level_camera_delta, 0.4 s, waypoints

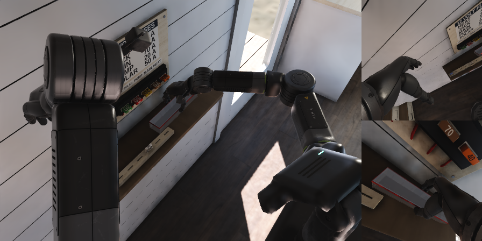R -14 875 789, -3 100 2, -79 -3 61, 45, tips 15 16 124, 24 76 125, 6 77 125, -10 40 63, -21 39 57. L -172 401 310, 0 100 0, 79 0 -61, 96, tips 15 12 123, 21 -106 124, 4 -106 125, -13 -107 122, -28 -104 102. Base. Camera 906, 1 77 63, 100 -1 0

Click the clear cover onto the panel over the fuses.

R503481497501500501485t503531492i499483497m499483495r500500496l501501497 L500500500500500500500 B500500500
